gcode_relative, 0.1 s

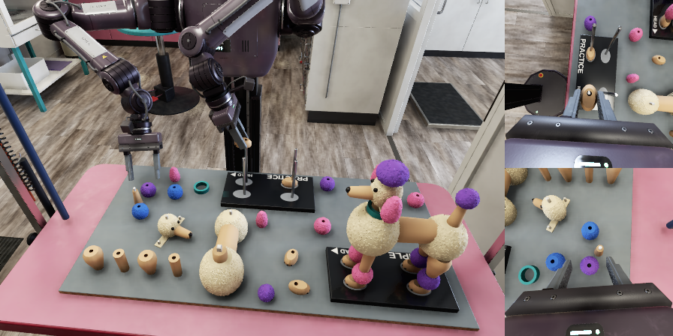R 469 -220 87, 49 9 -87, 17 -99 0, 63. L 405 60 182, 0 42 -91, 100 -1 0, 29. Base. Camera 1154 152 703, -77 -7 -63, -9 100 0

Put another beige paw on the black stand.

T2 G91 G1 X0.1 Y0.6 Z-7.6 A0.0 B0.0 C0.0 S14.9
